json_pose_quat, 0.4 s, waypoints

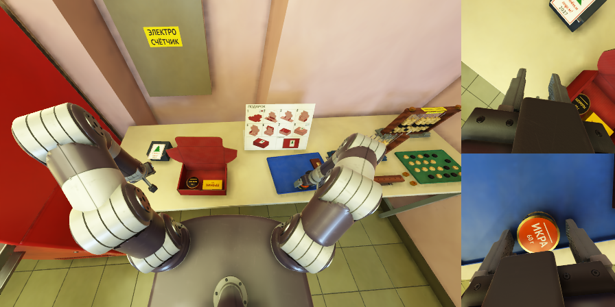R 386 -421 22, 18 2 -98, 8 -100 0, 84. L 359 397 195, 39 26 -88, 56 -83 0, 38. Base. Head 0 54. Camera 15 -1 846, 58 0 -81, 0 -100 0
{"right": {"position": [0.386, -0.421, 0.022], "rotation": [0.005, -0.995, -0.042, -0.090], "gripper": 0.084}, "left": {"position": [0.359, 0.397, 0.195], "rotation": [0.071, -0.927, -0.287, -0.233], "gripper": 0.038}, "base": [0.000, 0.000, 0.000], "head": [0.001, 0.949]}

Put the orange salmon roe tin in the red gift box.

{"right": {"rotation": [0.001, -0.995, -0.043, -0.090], "gripper": 0.057}}
